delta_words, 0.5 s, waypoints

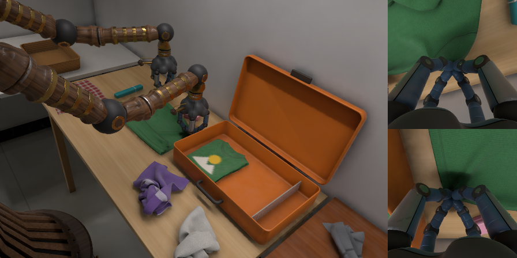R 59 831 1061, 0 100 0, 11 0 99, 7, tips 0 -15 174, 12 -1 173, -1 11 173, -10 1 172. L -88 763 1299, 0 100 0, -87 0 49, 5, tips 0 13 174, 10 2 173, 1 -11 173, -11 1 173. Base. Camera 850, 5 61 79, 100 -8 0

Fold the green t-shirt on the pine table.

R left 9 up 30 near 9 tipaway 0 close 7t500513492i480500487m501481487r517499489 L up 1 close 5t500487491i481498487m499520487r520499486 B500500500
